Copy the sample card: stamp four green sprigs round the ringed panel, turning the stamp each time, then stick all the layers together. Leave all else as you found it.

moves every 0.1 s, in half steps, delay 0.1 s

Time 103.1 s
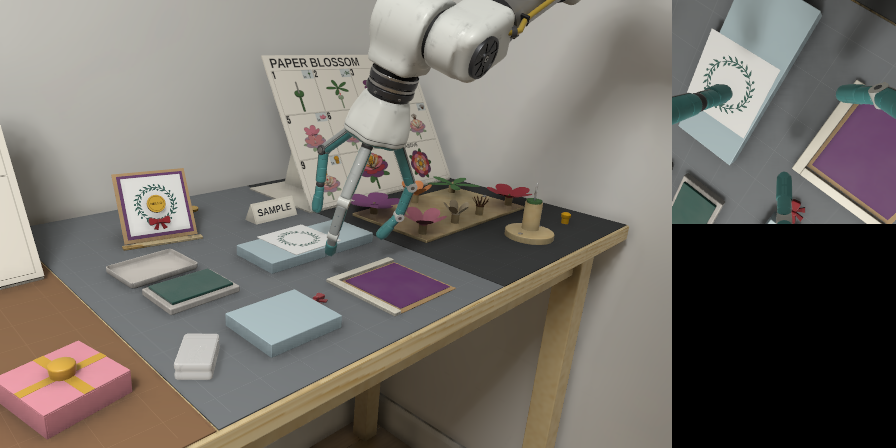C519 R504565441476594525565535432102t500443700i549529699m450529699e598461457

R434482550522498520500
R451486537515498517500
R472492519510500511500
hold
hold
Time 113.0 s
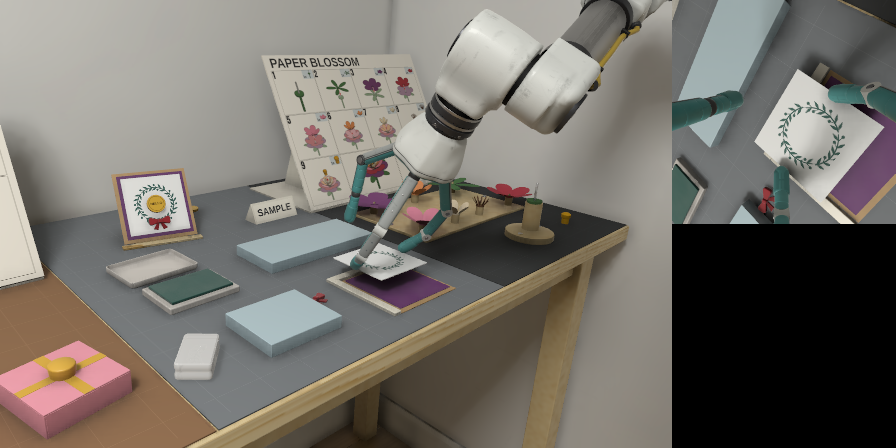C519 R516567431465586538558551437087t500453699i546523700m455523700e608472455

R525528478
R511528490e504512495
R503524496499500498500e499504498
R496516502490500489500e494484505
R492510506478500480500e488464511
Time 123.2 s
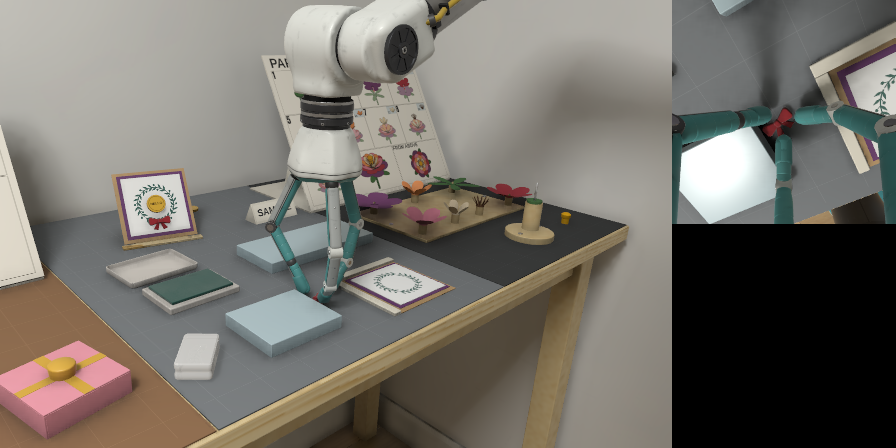C519 R498576411500600500597500475021t500481698i515508698m487507698e572463449

Rt500505500i497498500m503498500
Rt500505500i496498500
Rt500505500i496498500m503498501
Rt500505500i496498500
R500502500502500499500t500504500i501500500m503498501
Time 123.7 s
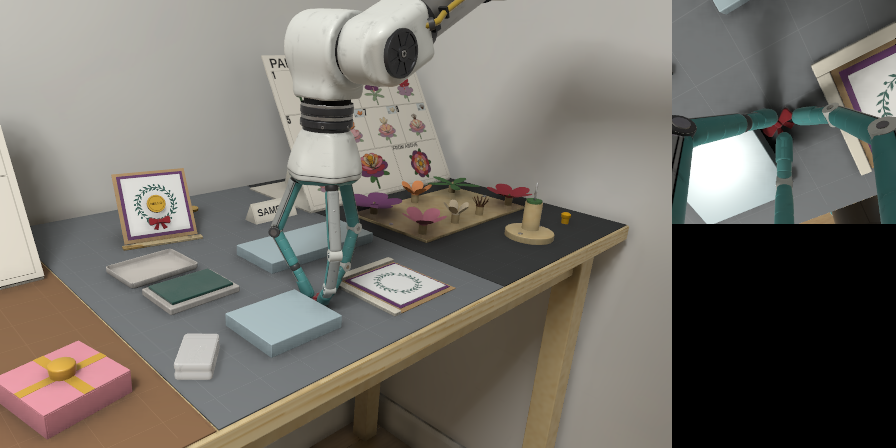C519 R498576411500600499597500475014t500488700i513507700m489507699e572463449

Rt500501500i498498499m501499500
Rt500505498i492495497m506496498
Rt500507497i489493496m508495497
Rt500508497
hold
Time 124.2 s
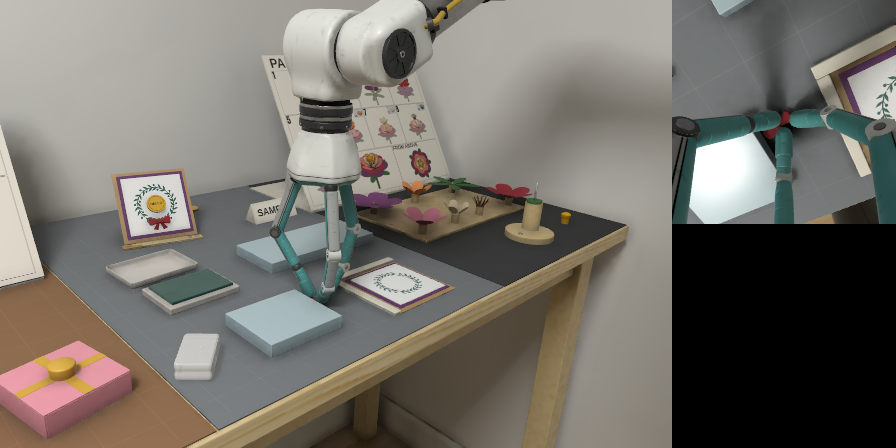C519 R498577411500600500597500475007t500490699i509507699m493504698e572463448

Ri493493498
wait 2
R507500501
R512500505i494492497
R516496510
R518492509i494496497m504497498
R516484510
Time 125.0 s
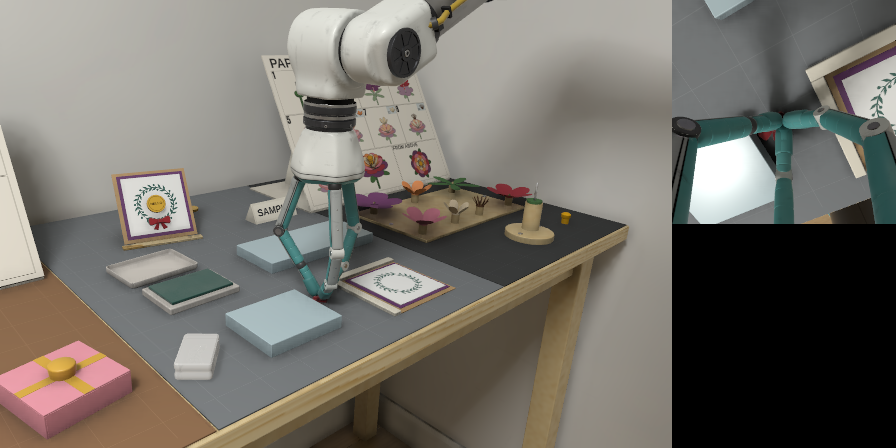C519 R499576412500600500597500475001t500491699i506501697m495502697e573463449

R513478504t500505499i495499499m504498499
R505480502
R502488499t500498501i502502502m497501502
Rt500501500i499500500m500499500
Rt500498501i501501501m498501501
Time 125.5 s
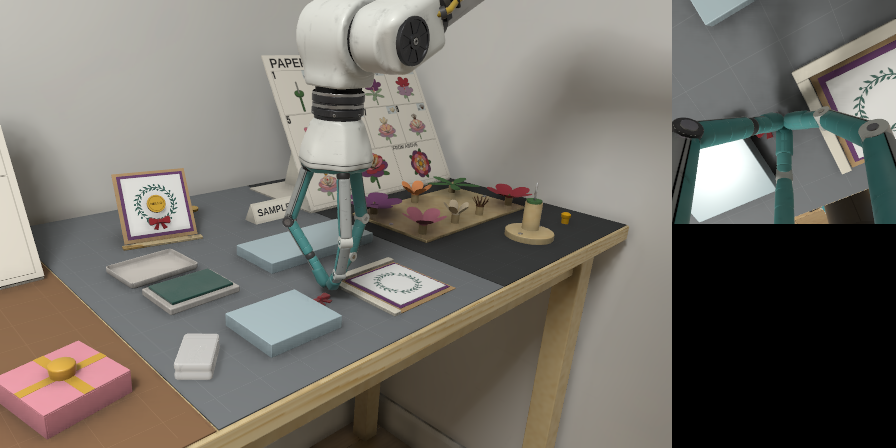C519 R501573414500600500597500475001t500493699i506503699m494503698e575461451

Ri501501501m499501501
hold
R496498497t500497500i503502500m497502500
R489496497500502500500i502501500m498501500
R478496496500506500500m498501500
R468494494500510500500e474496489
R465494493500510500500
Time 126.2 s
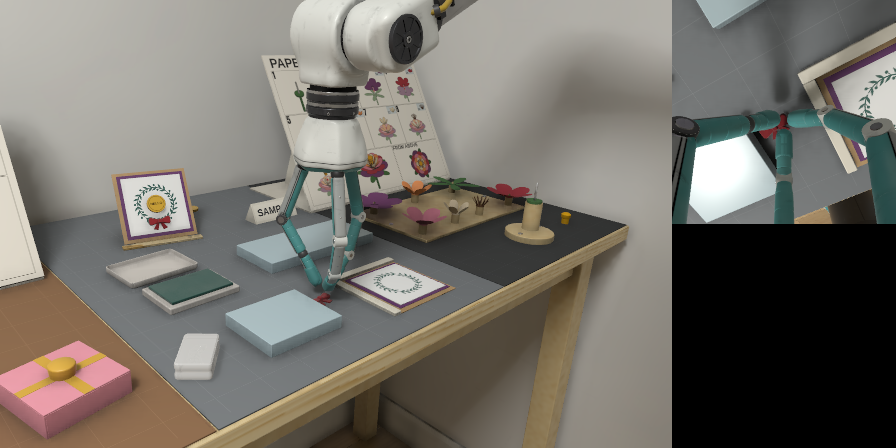C519 R499573414500600500596500473008t500489699i509505699m491505699e574461450

R468494494500508500500
R478494496500506500500
R487496496
hold
hold
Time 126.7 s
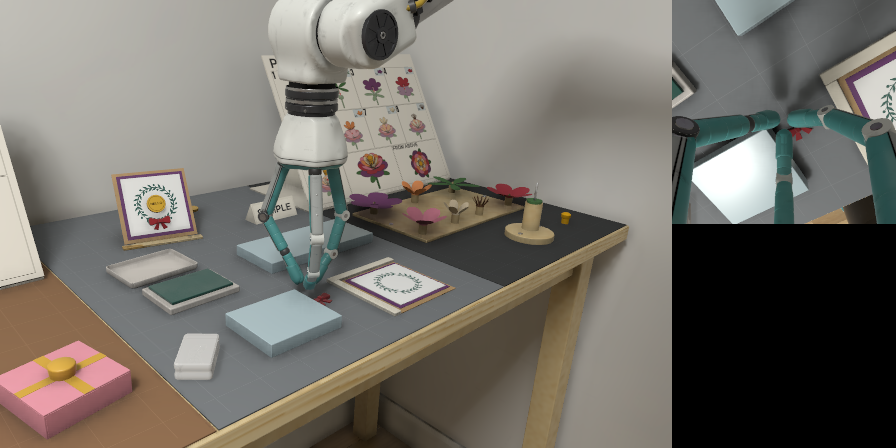C519 R494573413500600500595500468009t500489699i509505699m491505699e569460448

hold
R502506499
R503516501
R503522501
R503522501
R507514496
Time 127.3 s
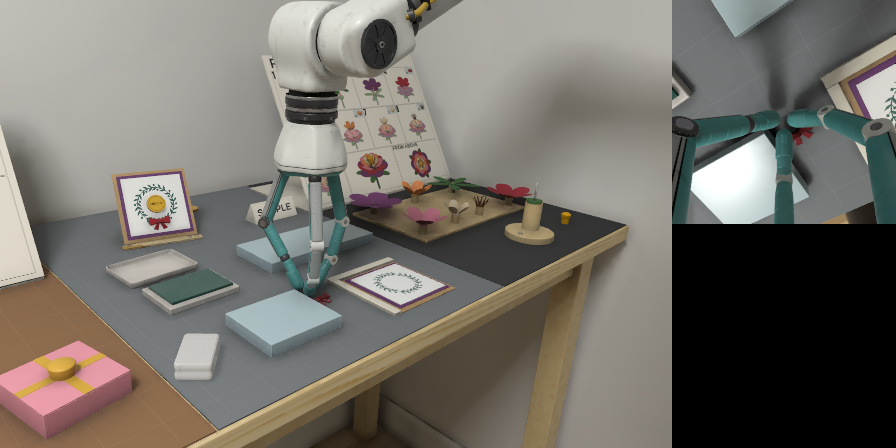C519 R494575413500600500595500468009t500489699i509505699m491505699e569462448

R512506494
R518500491
R520498490
R521498489
R520498490
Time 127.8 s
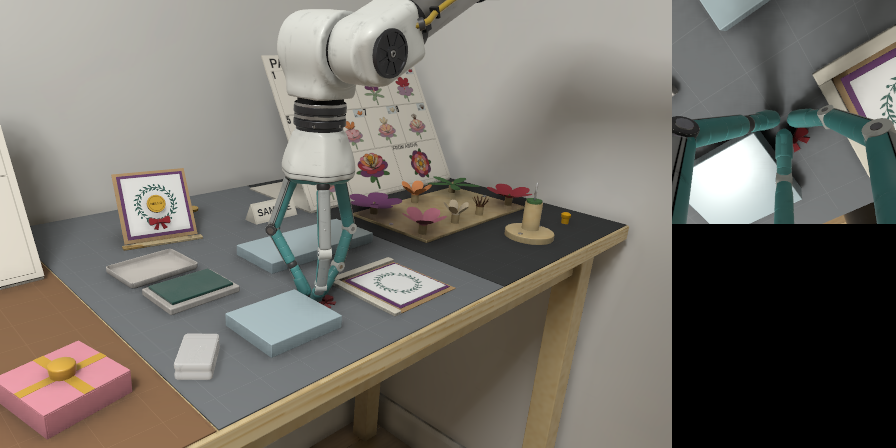C519 R497577412500600500595500468009t500489699i509505699m491505699e571463448

R514498493
hold
hold
hold
hold
